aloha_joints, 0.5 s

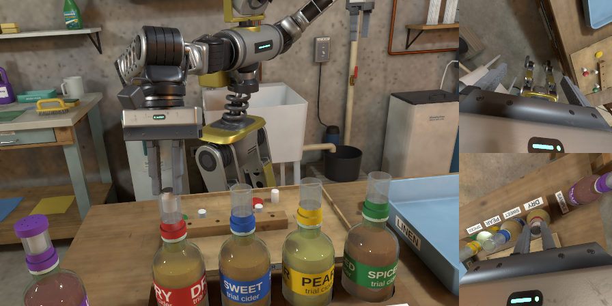R joints 81 87 -64 60 -108 90 29, 352 -721 279, 15 -25 -96, -86 -52 0, 21. L joints 136 33 -105 98 -51 97 -118, 383 128 427, 0 0 -100, 0 -100 0, 110. Torso joints 471. Base. Camera 717 -1050 529, -55 74 -38, 82 57 -5
[2.374, 0.584, -1.830, 1.704, -0.893, 1.695, -2.067, 1.00, 1.422, 1.523, -1.119, 1.051, -1.881, 1.568, 0.513, 0.19, 0.471, 0.000, 0.000, 0.000]

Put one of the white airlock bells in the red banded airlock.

[2.374, 0.584, -1.830, 1.704, -0.893, 1.696, -2.067, 1.00, 1.422, 1.522, -1.119, 1.050, -1.881, 1.569, 0.513, 0.33, 0.471, 0.000, 0.000, 0.000]
